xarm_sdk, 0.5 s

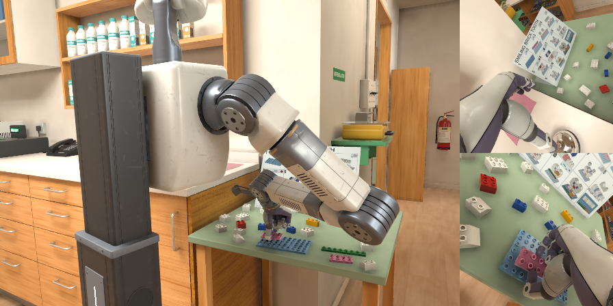R 391 -62 27, 1 0 -100, 96 27 0, 18, tips 17 21 107, 18 63 108, 6 44 66, -10 41 60, -21 40 54. L 440 320 382, 0 0 -100, -91 42 0, 96, tips 15 12 123, 21 -106 124, 4 -106 125, -13 -107 122, -28 -104 102. Base. Camera -473 -663 447, 74 66 -14, 67 -74 -3
right.set_servo_cartesian([391.1, -62.3, 27.4, 179.7, 0.2, 105.4])
right.set_gripper_position(156)
right.move_thumb(17.1, 20.6, 107.3)
right.move_index(18.0, 62.7, 107.9)
right.move_middle(6.3, 43.7, 66.4)
right.move_ring(-9.7, 40.9, 59.6)
right.move_little(-21.4, 40.1, 53.6)
left.set_servo_cartesian([440.3, 319.8, 381.5, -180.0, -0.1, -115.1])
left.set_gripper_position(850)
left.move_thumb(15.0, 12.0, 123.1)
left.move_index(21.1, -105.6, 124.2)
left.move_middle(4.0, -106.2, 125.3)
left.move_ring(-12.6, -106.9, 121.5)
left.move_little(-28.2, -104.4, 102.2)
base.move(0.0, 0.0, 0.0)

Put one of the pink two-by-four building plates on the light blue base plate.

right.set_servo_cartesian([390.3, -61.6, 17.2, 180.1, -0.2, 105.6])
right.set_gripper_position(23)
right.move_thumb(16.6, 22.1, 105.4)
right.move_index(18.8, 58.7, 106.3)
right.move_middle(6.3, 43.7, 66.3)
right.move_ring(-9.7, 41.0, 59.5)
right.move_little(-21.2, 40.2, 53.4)
left.set_servo_cartesian([440.6, 319.8, 381.4, -180.0, -0.1, -115.1])
base.move(-0.1, 0.0, 0.0)
